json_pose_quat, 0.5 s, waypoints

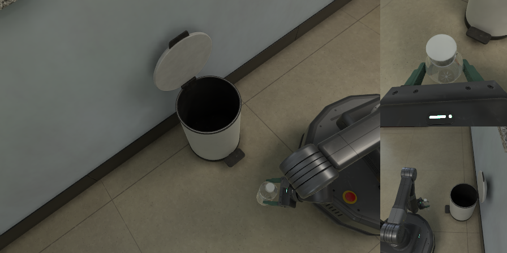R 62 437 165, 42 57 -70, 80 -59 0, 79. Camera -82 664 1332, 43 -4 -90, -38 -91 -14
{"arm": {"position": [0.062, 0.437, 0.165], "rotation": [0.172, -0.824, -0.417, -0.343], "gripper": 0.079}}

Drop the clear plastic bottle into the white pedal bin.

{"arm": {"position": [0.069, 0.448, 0.150], "rotation": [0.174, -0.824, -0.417, -0.342]}}
